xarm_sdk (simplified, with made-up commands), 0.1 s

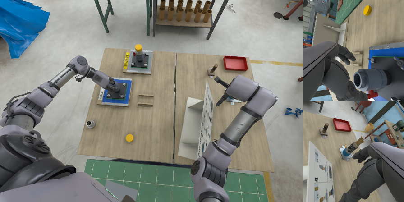R 621 -128 317, -13 -4 -99, 94 -33 -11, 96, tips 15 -12 123, 26 105 124, 5 106 125, -16 106 122, -40 102 103. L 401 485 155, 51 -8 -86, 21 98 3, 80, tips 15 1 124, 25 -94 125, 5 -94 125, -11 -40 66, -27 -37 59. Base. Camera 206 32 923, 30 21 -93, 57 -82 0
right.set_servo_cartesian([620.9, -127.7, 316.8, -173.7, 4.3, 71.4])
right.set_gripper_position(850)
right.move_thumb(15.0, -12.1, 123.1)
right.move_index(25.9, 105.4, 124.4)
right.move_middle(5.0, 106.3, 125.3)
right.move_ring(-16.1, 106.2, 121.7)
right.move_little(-39.7, 102.0, 103.2)
left.set_servo_cartesian([400.7, 485.3, 155.2, 177.8, 30.9, 166.8])
left.set_gripper_position(710)
left.move_thumb(15.3, 1.0, 123.8)
left.move_index(24.8, -94.3, 125.4)
left.move_middle(5.0, -94.2, 125.4)
left.move_ring(-11.3, -40.2, 65.9)
left.move_little(-27.0, -37.5, 59.2)
base.move(0.0, 0.0, 0.0)

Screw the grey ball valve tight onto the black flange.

right.set_servo_cartesian([621.0, -128.1, 317.0, -173.7, 4.3, 71.4])
right.move_thumb(15.0, -12.0, 123.1)
right.move_ring(-16.1, 106.2, 121.8)
left.set_servo_cartesian([397.5, 482.7, 155.0, 179.0, 20.9, 167.8])
left.set_gripper_position(709)
left.move_thumb(15.5, 0.9, 123.8)
left.move_index(24.9, -94.1, 125.4)
left.move_middle(5.0, -94.0, 125.0)
left.move_ring(-11.4, -39.6, 65.5)
left.move_little(-27.4, -37.6, 58.6)
base.move(0.0, -0.1, 0.0)
